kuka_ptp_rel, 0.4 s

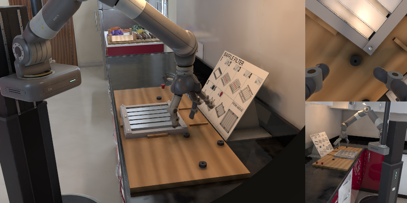R joints 3 46 27 88 -38 59 -60, 655 169 102, 0 3 -100, 26 96 3, 71, tips 0 -56 176, 30 124 157, 0 38 178, -30 124 157. Torso joints 815. Base. Camera 1110 -828 586, -48 80 -36, 86 50 -3

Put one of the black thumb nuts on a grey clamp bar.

PTP_REL {A1 -0.34, A2 1.52, A3 -0.33, A4 -1.49, A5 -0.48, A6 0.19, A7 -1.03}
GRIP(46.0)
SET_thumb({thumb_x 0.0, thumb_y 12.2, thumb_z 0.0})
SET_middle({middle_x 0.0, middle_y -5.3, middle_z 0.1})
